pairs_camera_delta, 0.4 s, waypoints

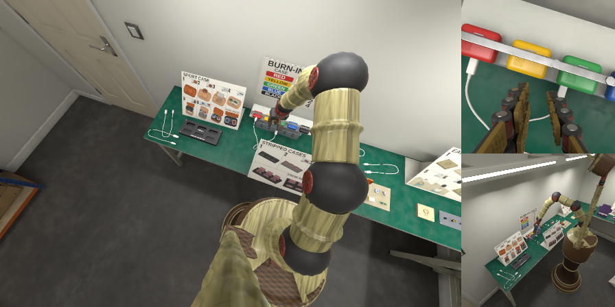R 259 -191 1069, 2 12 99, 100 1 -2, 22. Base. Camera 1093, 0 -36 -93

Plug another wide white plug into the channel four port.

position x=+112 y=+37 z=-23 rotation rx=+3.7 ry=+2.1 rz=-24.9 grip=+28 | base forward=+0 left=+0 turn_left=+0.0
